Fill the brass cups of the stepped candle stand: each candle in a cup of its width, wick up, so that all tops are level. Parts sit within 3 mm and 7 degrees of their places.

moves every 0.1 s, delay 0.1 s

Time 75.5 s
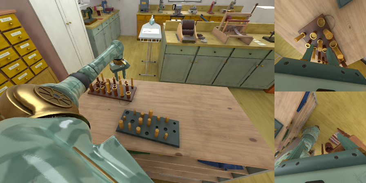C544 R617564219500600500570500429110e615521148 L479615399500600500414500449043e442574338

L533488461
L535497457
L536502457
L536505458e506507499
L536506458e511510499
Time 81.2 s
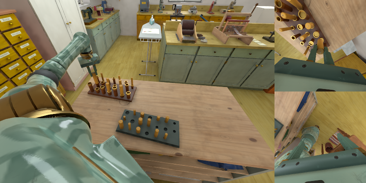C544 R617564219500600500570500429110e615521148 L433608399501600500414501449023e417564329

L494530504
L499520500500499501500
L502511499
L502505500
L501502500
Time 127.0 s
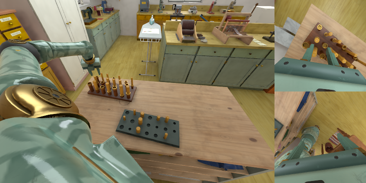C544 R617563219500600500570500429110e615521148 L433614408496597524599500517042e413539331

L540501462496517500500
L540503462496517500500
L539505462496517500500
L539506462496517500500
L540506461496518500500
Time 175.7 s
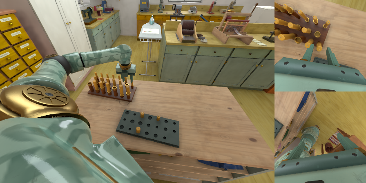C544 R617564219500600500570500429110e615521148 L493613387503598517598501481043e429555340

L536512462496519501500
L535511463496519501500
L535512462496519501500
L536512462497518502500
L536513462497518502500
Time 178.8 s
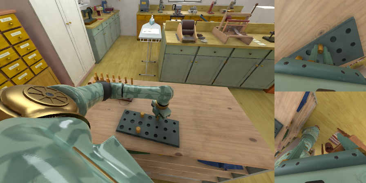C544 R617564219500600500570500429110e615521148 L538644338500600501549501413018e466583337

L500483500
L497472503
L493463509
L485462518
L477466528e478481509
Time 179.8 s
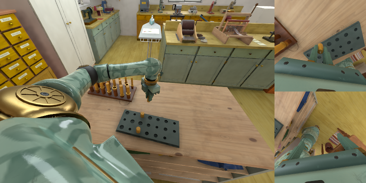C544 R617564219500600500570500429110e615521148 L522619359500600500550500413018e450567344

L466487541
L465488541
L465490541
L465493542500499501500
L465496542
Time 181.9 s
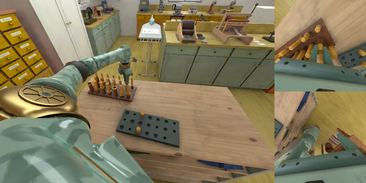C544 R617564219500600500570500429110e615521148 L487623400499600500551500414018e442563343

L500511499
L500507499
L500504500
L500502500
L500501500
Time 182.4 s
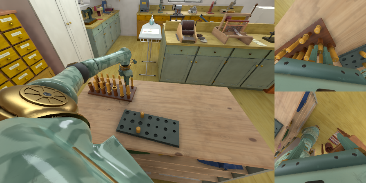C544 R617564219500600500570500429110e615521149 L488626400500600500551500414018e443565343

hold
hold
L500500500
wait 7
L500500500500500500525
hold
hold
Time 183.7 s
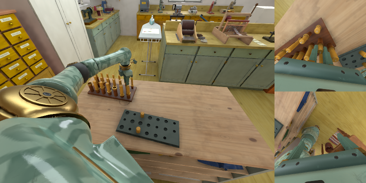C544 R617564219500600500570500429110e615521148 L488626400499600500551500414029e443564343

hold
L500497499
L500488499
L500478499
L501471494
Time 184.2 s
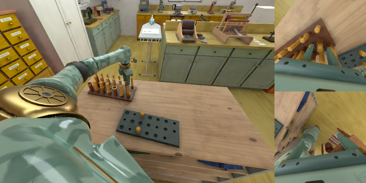C544 R617564219500600500570500429110e615521148 L488623400499600500551500414043e443564343

L504469486
L507478472
L510491460
L512502453
L513510450
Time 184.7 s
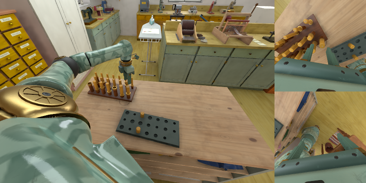C544 R617564219500600500570500429110e615521148 L491612386499600501551501414043e434558342

L513514448
L513514448500501499500
L513515447
L513514447
L514515448
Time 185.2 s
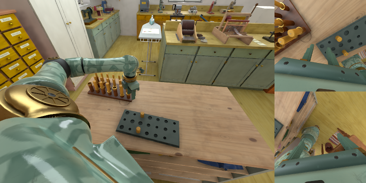C544 R617564219500600500570500429110e615521148 L498619358500600501550501413043e428557339

L514515448
L513514448
L512515449499501500500
L512516452
L511517457
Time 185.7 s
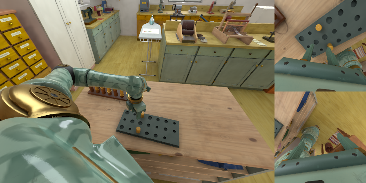C544 R617564219500600500570500429110e615521148 L505628331500600501549501413043e432564339

L507517470
L503515484
L501512494
L500507499
L500503500
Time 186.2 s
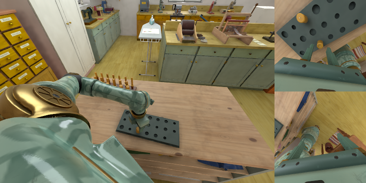C544 R617564219500600500570500429110e615521148 L508635319500600500549500413043e437573337

hold
hold
L499501500
L499506500
L499512500
L499517500
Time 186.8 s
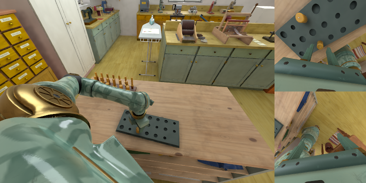C544 R617564219500600500570500429110e615521148 L507637319500600500549500413043e437574337

L499518500
L500513500
L500507499
hold
hold
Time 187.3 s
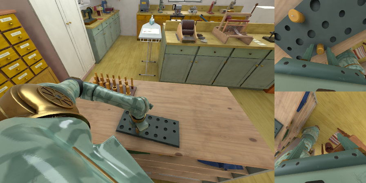C544 R617564219500600500570500429110e615521148 L507645319500600500549500413043e437577335

hold
L500500501500500500460
L500500500500500500460
L500499500500500500475
hold
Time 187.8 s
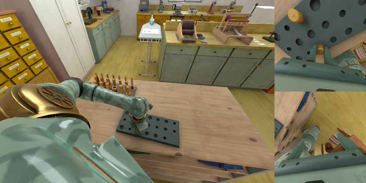C544 R617564219500600500570500429110e615521148 L507645319500600500549500413023e437577335

L500494500
L500485500
L499473502
L497463505
L492460513
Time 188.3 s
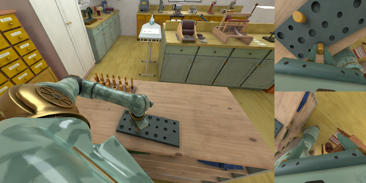C544 R617564219500600500570500429110e615521148 L507638320501600500549500413023e437574336

L486462525
L480469534
L477476539
L476480543
L475483544
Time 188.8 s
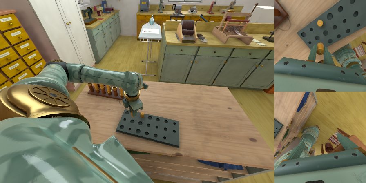C544 R617564219500600500570500429110e615521148 L499620334500600500549500413023e427558338

L474486545500499500500
L474488545
L474490545
L475491544
L474493544
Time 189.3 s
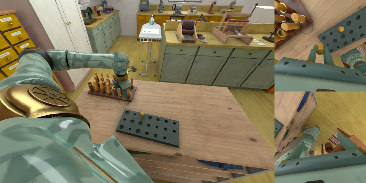C544 R617564219500600500570500429110e615521148 L485613358500600499550499413023e418546335

L473494545
L474497545501499501500
L474501545
L477507539
L483515529
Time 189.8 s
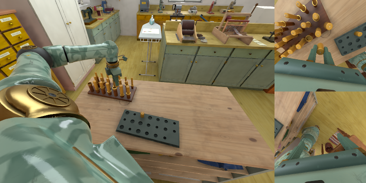C544 R617564219500600500570500429110e615521148 L471611383500600499551499414023e418545335

L489519518
L496518507
L500514501
L500509499
L500504500
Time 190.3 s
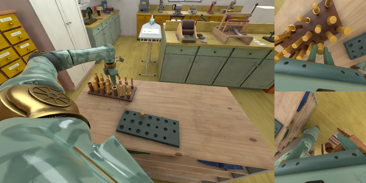C544 R617564219500600500570500429110e615521148 L466619392500600500551500414023e421550337

hold
hold
L500500499
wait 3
L499500499
L498501498
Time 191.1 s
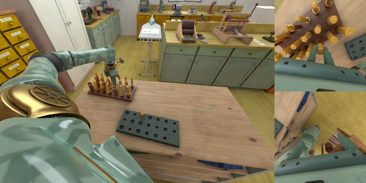C544 R617564219500600500570500429110e615521148 L466621392500600500551500414023e422551337

L499502499
L499504500
L500507500
L500510499
L500512499
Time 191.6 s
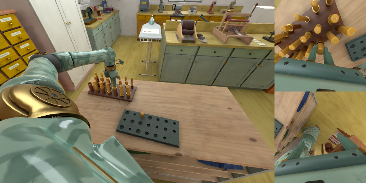C544 R617564219500600500570500429110e615521148 L466623391500600500551500414023e422551337

L500514500
L500512500
hold
L499503499
L499501499
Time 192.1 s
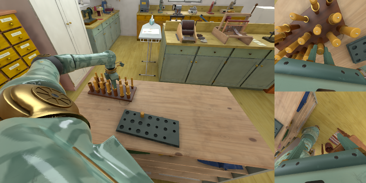C544 R617564219500600500570500429110e615521149 L466627392500600500551500414023e422553337

L500500499
hold
hold
L500500499500500500520
hold
L499500500
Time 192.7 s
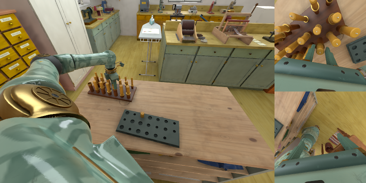C544 R617564219500600500570500429110e615521148 L466627391500600500551500414043e422553337

hold
L500494500
L500483500
L501473499
L503469497
